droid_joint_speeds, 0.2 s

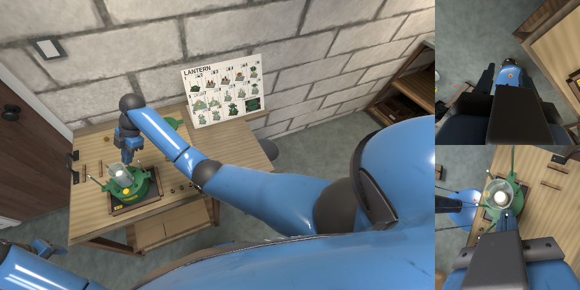R joints -29 41 70 30 -107 -81, 541 158 202, -20 43 -88, 88 48 3, 5. L joints 45 -2 117 0 -111 -8, 327 462 82, 6 6 -100, 60 -80 -1, 54. Torso joints 721. Base. Camera 96 -26 815, 52 -20 -83, -36 -93 0

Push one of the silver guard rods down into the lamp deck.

[0.08, 0.05, -0.13, 0.16, 0.00, -0.02, 1.00, 0.00, 0.00, 0.01, 0.00, 0.00, 0.00, 0.43, 0.000, 0.000, 0.000, 0.00]
